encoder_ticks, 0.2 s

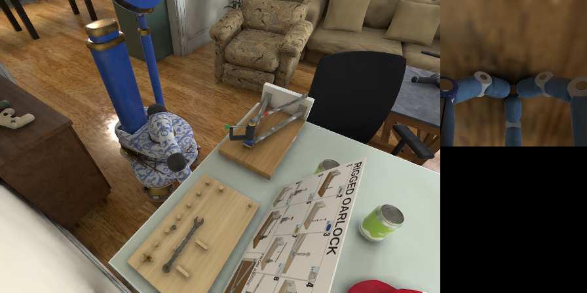R joints 38 93 15 84 -80 15 -17, 421 -158 -1, 0 1 -100, 53 85 0, 10, tips 0 -13 132, 11 6 132, -12 6 132. Torso joints 55. Base. Camera 826 -683 1407, -32 60 -74, 87 49 2
2475,3111,2222,3005,1140,2224,1855,10,0,-13,132,11,6,132,-12,6,132,55,0,0,2048

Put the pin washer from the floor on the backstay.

2475,3118,2223,2999,1141,2225,1852,0,0,-11,130,7,4,129,-7,4,129,55,0,0,2048
